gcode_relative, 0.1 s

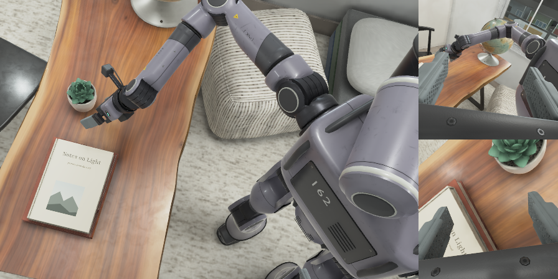R 413 -560 890, 41 -37 -83, -89 -38 -27, 94. L 360 53 1273, -20 -98 -7, -97 19 16, 94. Camera 613 -17 2142, -31 -24 -92, -84 53 15

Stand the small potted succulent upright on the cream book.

T1 G91 G1 X-5.2 Y-11.5 Z0.6 A-2.2 B1.9 C3.0 S93.9
